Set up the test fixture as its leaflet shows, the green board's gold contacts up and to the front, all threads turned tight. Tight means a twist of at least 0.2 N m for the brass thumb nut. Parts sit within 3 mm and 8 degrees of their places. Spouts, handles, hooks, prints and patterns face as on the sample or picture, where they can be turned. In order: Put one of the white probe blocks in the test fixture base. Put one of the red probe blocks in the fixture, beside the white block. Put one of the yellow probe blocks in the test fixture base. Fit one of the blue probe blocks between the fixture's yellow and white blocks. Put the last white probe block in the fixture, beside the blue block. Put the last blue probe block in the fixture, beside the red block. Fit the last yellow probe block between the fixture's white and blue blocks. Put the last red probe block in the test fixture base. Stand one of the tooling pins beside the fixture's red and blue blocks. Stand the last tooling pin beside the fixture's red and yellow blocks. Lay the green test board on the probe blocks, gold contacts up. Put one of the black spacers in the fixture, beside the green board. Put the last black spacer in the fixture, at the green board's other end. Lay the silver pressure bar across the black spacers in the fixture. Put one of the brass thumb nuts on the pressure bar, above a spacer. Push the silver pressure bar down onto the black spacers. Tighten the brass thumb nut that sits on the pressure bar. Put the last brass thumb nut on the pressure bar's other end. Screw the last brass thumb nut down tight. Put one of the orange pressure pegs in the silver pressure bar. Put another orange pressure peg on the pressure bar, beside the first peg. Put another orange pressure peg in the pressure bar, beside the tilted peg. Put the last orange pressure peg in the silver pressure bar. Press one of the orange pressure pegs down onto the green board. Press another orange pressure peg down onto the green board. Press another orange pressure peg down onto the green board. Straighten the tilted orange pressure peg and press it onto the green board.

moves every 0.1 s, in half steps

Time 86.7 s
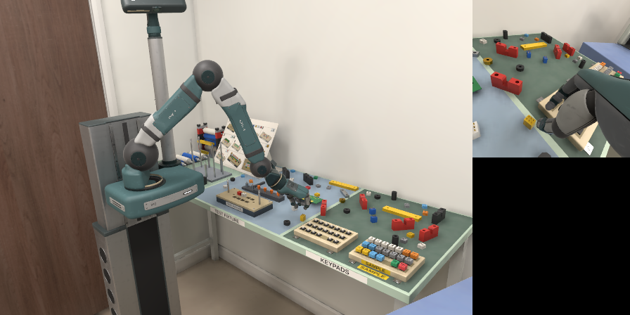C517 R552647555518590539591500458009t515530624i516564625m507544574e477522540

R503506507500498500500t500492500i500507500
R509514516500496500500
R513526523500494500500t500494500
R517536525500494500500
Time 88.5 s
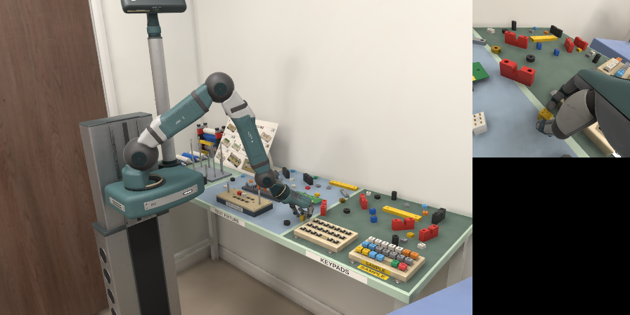C517 R556659561516591539593500462011t515528624i515566626m507544574e485532544

Rt500504500i501494500
Rt500504500i501494500
Rt500504500i501494500
Rt500504500i500494500
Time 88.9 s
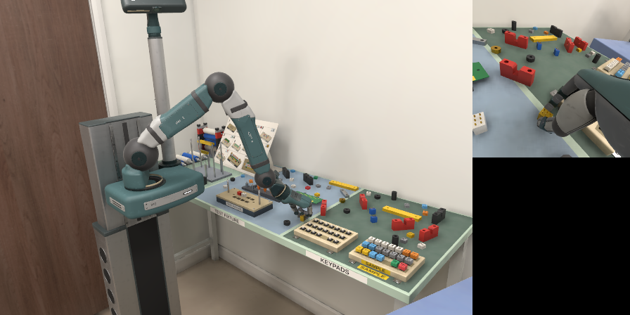C517 R556659561516591539593500462004t515532625i516559626m507544574e485532544

Rt500502499i500497499
Rt501505498i501494497m500500499
Rt501509497i502491496m500500497
Rt501511497i502491497
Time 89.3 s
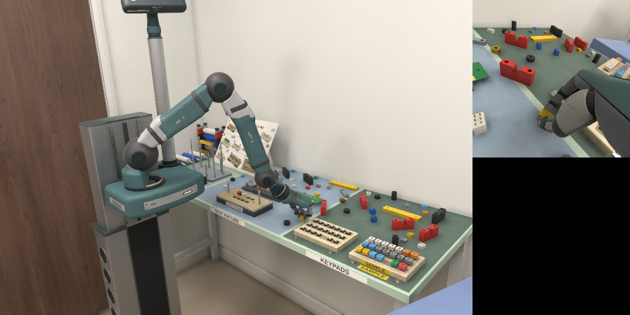C517 R556659561516591539593500462003t515533624i516558625m507544572e485532544

Ri501491497m500500497
Rm500500497
Rm500500497
Rm500500497
hold
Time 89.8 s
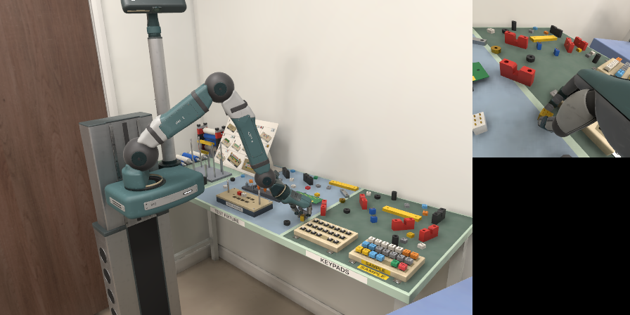C517 R556659561516591539593500462002t515533624i516558625m507544568e485532544

Rm500500497
R500502500497498501500
R500502500491490503500m500500497
R502500501482480505500
R502500504478476507500
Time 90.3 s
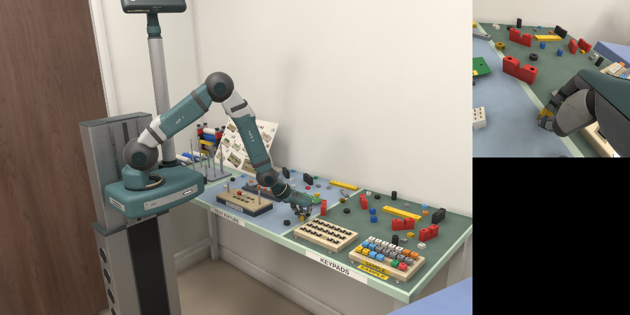C517 R556659561512593534595499469002t515533624i516558625m507544564e485531544

R501500503478474507500m500501498
R501500503478474504500
R501502503478472504500
R501502503479472503500
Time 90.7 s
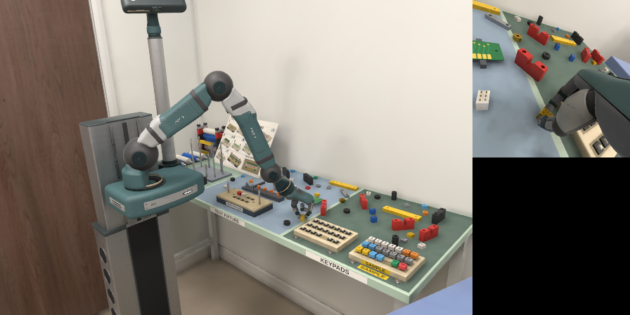C517 R556659561502598520599500489003t516533624i516558625m507545563e484531544

R502502501480472501500
R499502502480474501500
R499502502480472501500
R499504502479472498500
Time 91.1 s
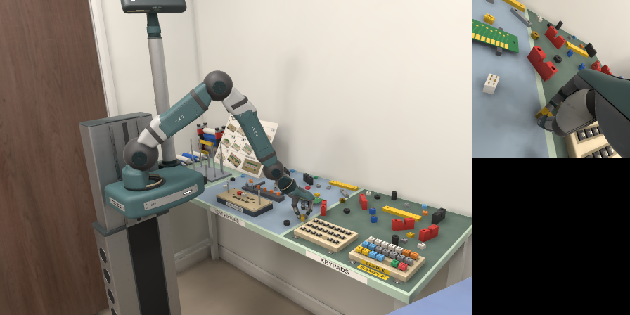C517 R556659561499600505600500509003t516533624i516558625m507545563e484530545

R499504502481472497500
R499504502481472497500
R499504502482472495500
R497504501480472494500
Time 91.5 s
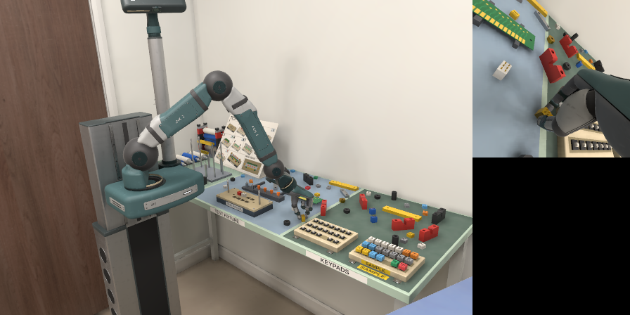C517 R556659561503600491596500529003t517533624i516558625m507545563e484531546

R497504501481472492500
R497506501481472492500
R497506501481472492500
R497506501481474489500t499509497
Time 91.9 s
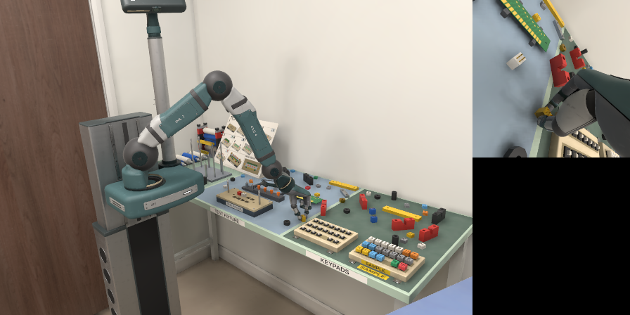C517 R556660561512597478588500548003t517534624i516558625m507545563e484531547

R497504501483476489500
R497490501488484492500
R497472501
R490448508500498500500
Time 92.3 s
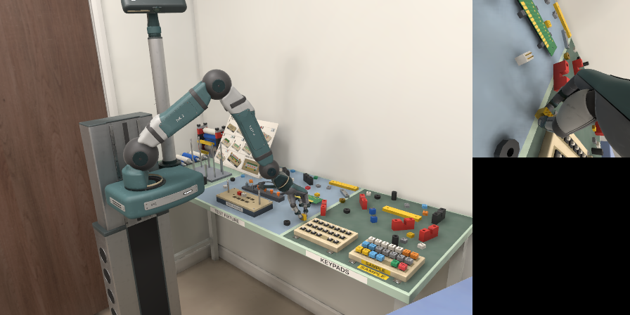C517 R556657561520594472581500558003t515534624i516558625m507545563e482529548

R479430517
R466424530503498502500
R452426540505498503500
R444434552507496504500
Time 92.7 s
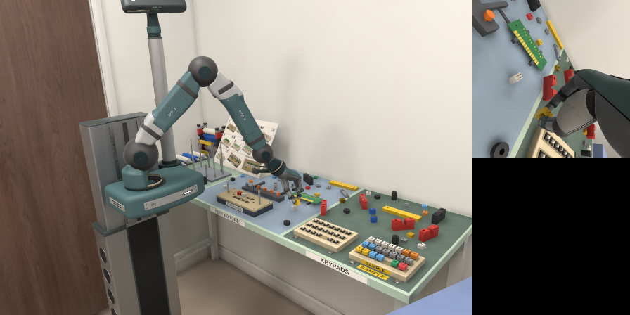C517 R549642566520595474580500560003t515534624i516558625m507545563e471517548

R441444559507494504500
R439462570506492506500
R439480577507490507500
R432496577507490507500
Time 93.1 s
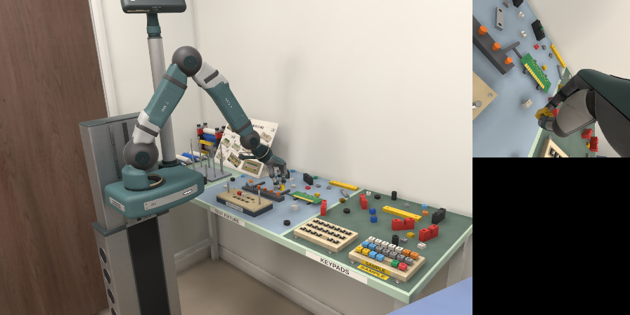C517 R536633580517596480576500564003t515534624i516558625m507545563e459510551

R425504573507490507500
R419512564507490507500
R417522556507492507500
R422532549506492506500
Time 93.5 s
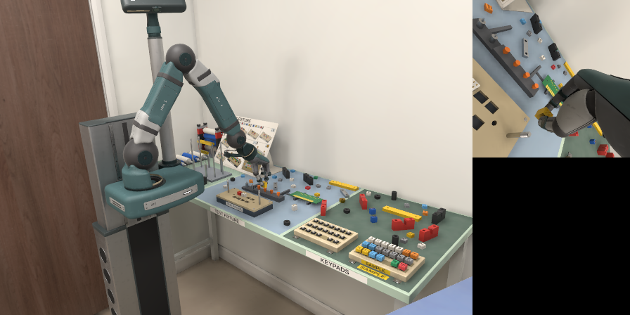C517 R521635592514598485572500569003t514534624i516558625m507545563e454508556

R431536543506492506500
R454536529
R475530517503498502500
R490518508
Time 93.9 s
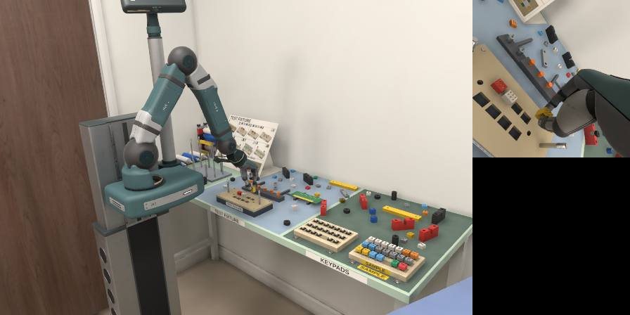C517 R509643599512599489569500572003t514534624i516558625m507545563e455510561

hold
hold
hold
R497508501501500498500
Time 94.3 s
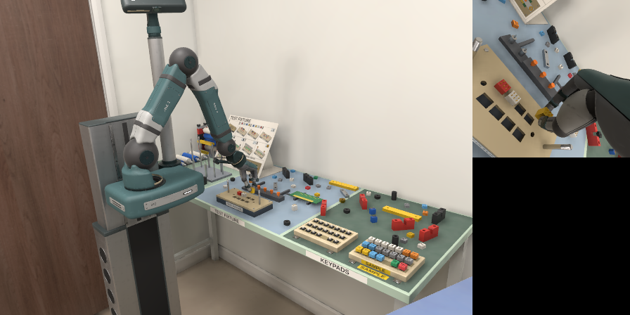C517 R509644600512599489569500572003t514534624i516558625m507545563e456511562

R497518501505500496500
R498528499506502494500
R498534499506502494500
R498530499502500497500
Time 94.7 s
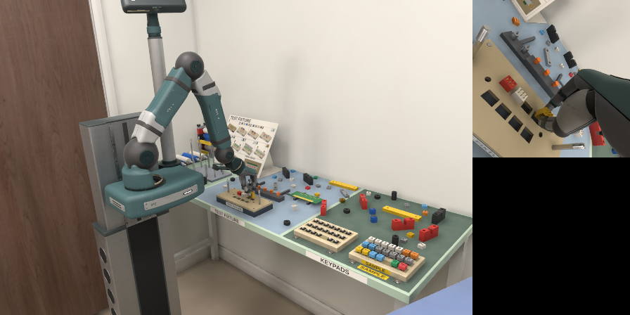C517 R508650600515599493570495571003t514534624i516558625m507545563e460515565

R498520499
R500514500
R500512500
R500508500
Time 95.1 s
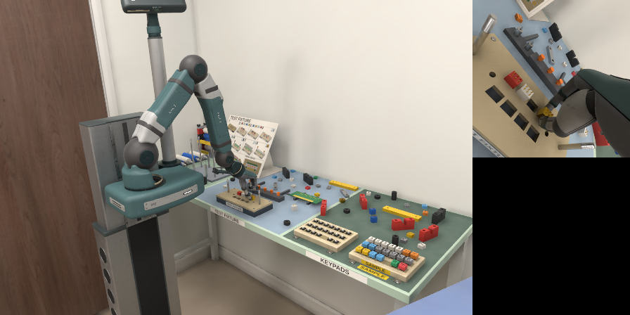C517 R508653600515599493570495572003t514534624i516558625m507545563e463517567

hold
hold
Rt501504499i501495499
Rt500499500i500499500
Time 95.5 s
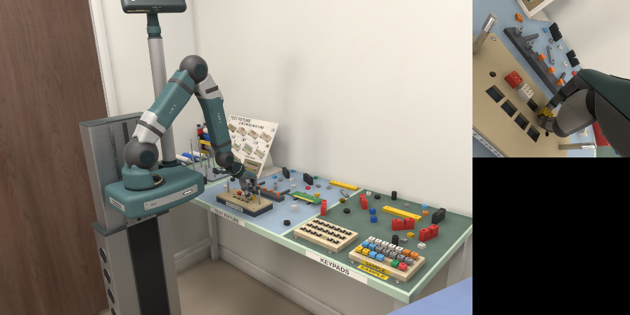C517 R508653600515599493570495572003t514534624i516559626m507545563e463518567

Rt500498500i500502500
Rt500497500
hold
Rt500499500i500501500
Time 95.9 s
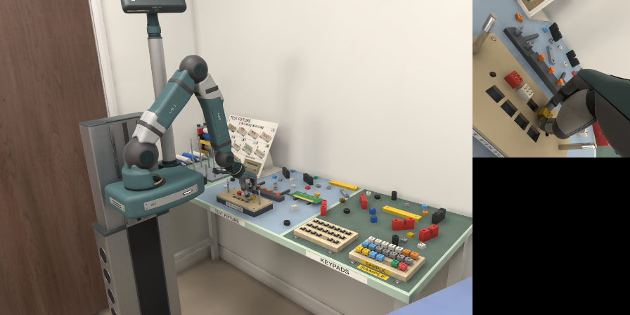C517 R508653600515599493570495572006t514531624i516560625m507545563e463518567

hold
hold
R498492499
R498480499
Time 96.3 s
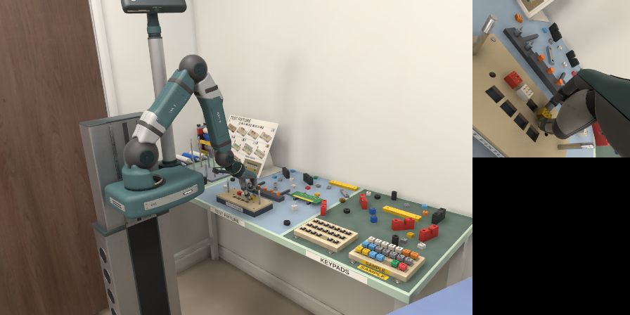C517 R508652600515599493570495572007t514531624i516561625m507545563e462517567

R506462502i500502500m500500502
R518446505498496496500t501500501m500499507
R539450509494492491500i499502500m500499505
R567472515490486486500m500497505
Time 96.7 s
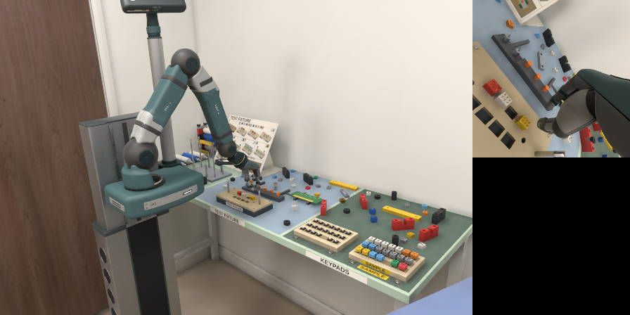C517 R512643601519598491567494574007t514531624i516563625m507544568e457512562

R588490520486482481500t501500500m499498504
R592498520486480478500
R592500520486480478500m500500502
R590502519486480478500t500499500m500501502
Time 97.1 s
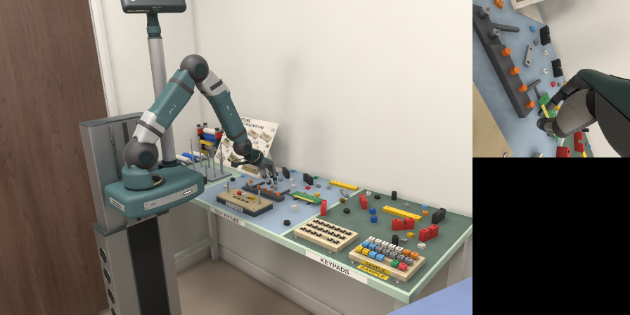C517 R532642605534593485555494583006t515531624i515563625m506542571e464517564

R586502519484482480500
R580502517486484481500
R565500514488486485500m500501502
R546500511492490487500
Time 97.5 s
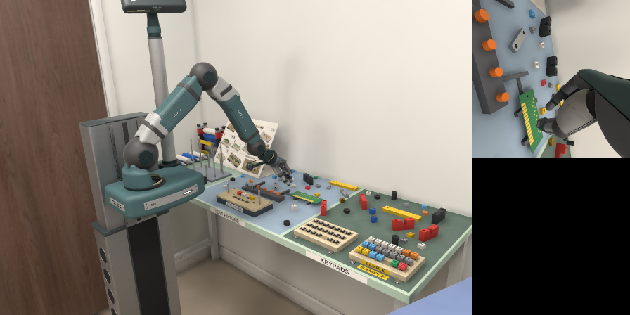C517 R550642609549585480543497590008t515530624i515563625m506543574e471524567

R527500506496494492500
hold
hold
hold
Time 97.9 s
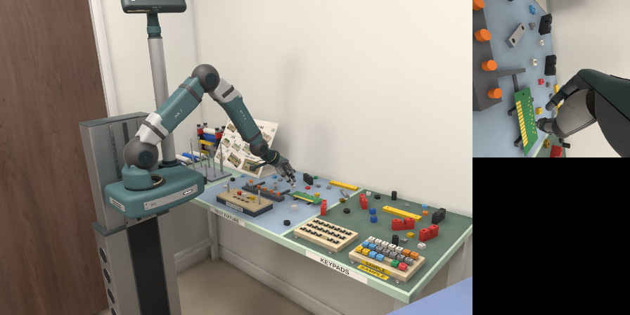C517 R553642610551584479542497591008t515530624i515563625m506543574e472526567

hold
hold
B506500500
B516500500
B528500501
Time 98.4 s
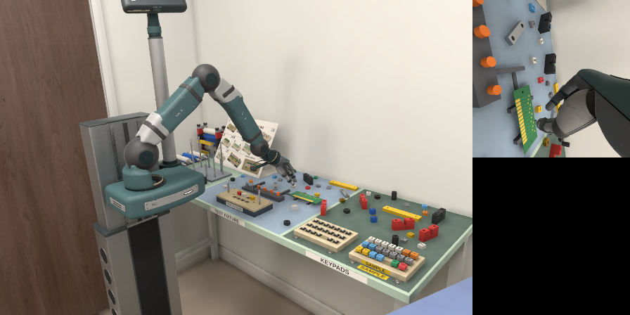C517 R554642608551583479542497591008t515530624i515563625m506543574e474526565

B538500502
B548500503
B555500503
B561500502
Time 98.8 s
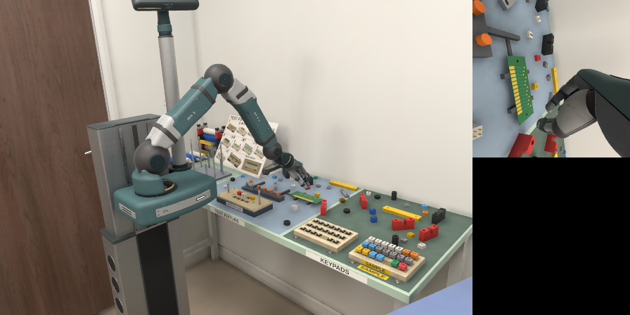C517 R567642594551583479542497591008t515530624i515563625m506543574e487526551

B565500502
B568500502
B568500502
B565500501
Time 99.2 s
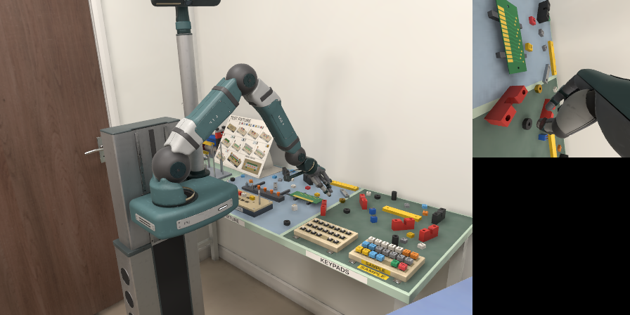C517 R586642573551584480541497591008t515530624i515563625m506543574e506526530

B560500501
B555500501
B547500501
B538500501
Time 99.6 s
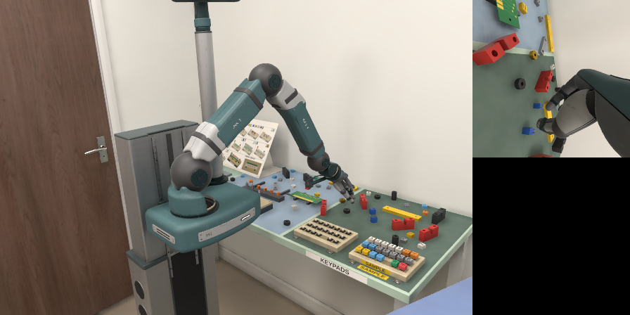C517 R602642556551584480541497591008t515530624i515563625m506543574e522526513

B527500501
B515500500
hold
hold
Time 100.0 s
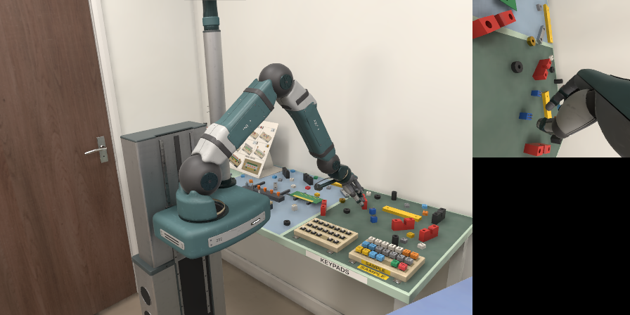C517 R607642551551584480541497591008t515530624i515563625m506543574e527526507

hold
hold
hold
hold
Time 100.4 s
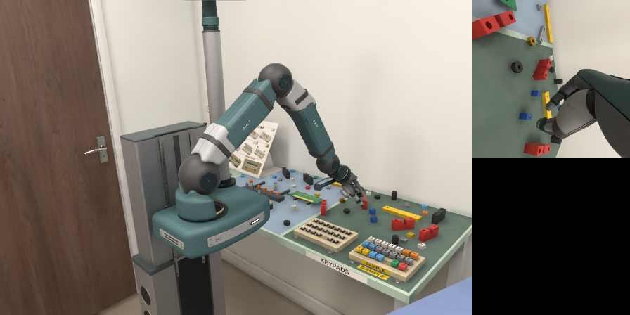C517 R607642551551584480541497591008t515530624i515563625m506543574e527526507

hold
R512510501498498496500t500492500i500508500
R526522501494496494500
R544538503492494490500
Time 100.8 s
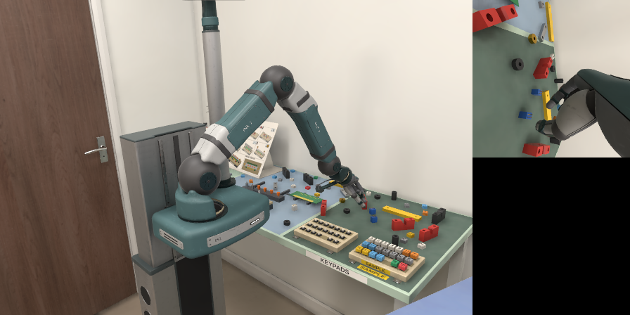C517 R609644551553582480540497592014t515526624i515567625m506543574e529528508

R554550505491492489500
R543556504492492490500
R523552501494496494500
R507540500
